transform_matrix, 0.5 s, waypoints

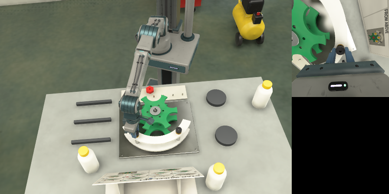R 723 105 128, 0 0 -100, 100 5 0, 29. Base. Camera 1306 451 1259, -56 -26 -79, -34 94 -7
matrix: -0.054 0.999 0.000 0.723 0.999 0.054 0.003 0.105 0.003 0.001 -1.000 0.128; gripper: 0.029
base: 0.000 0.000 0.000

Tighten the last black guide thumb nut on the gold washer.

matrix: 0.867 0.499 0.003 0.724 0.499 -0.867 0.001 0.106 0.003 0.000 -1.000 0.128; gripper: 0.000
base: 0.000 0.000 0.001
